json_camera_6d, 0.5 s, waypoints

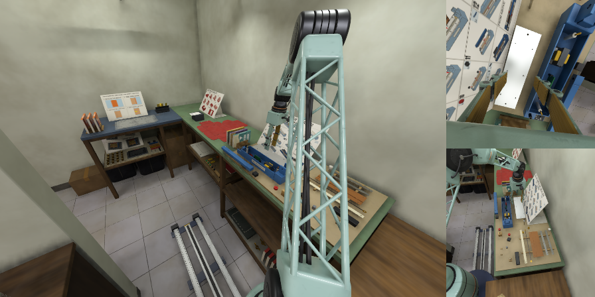R 333 -27 1046, -5 86 50, -74 31 -60, 81. Base. Camera 648, 0 -85 -53
{"arm": {"position": [0.333, -0.027, 1.046], "rotation": [0.676, 0.397, -0.621, -0.736, 0.309, -0.603], "gripper": 0.081}, "base": [0.000, 0.000, 0.000]}

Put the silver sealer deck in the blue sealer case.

{"arm": {"position": [0.344, 0.012, 1.081], "rotation": [0.532, 0.448, -0.719, -0.847, 0.277, -0.454], "gripper": 0.081}, "base": [0.000, 0.000, 0.000]}
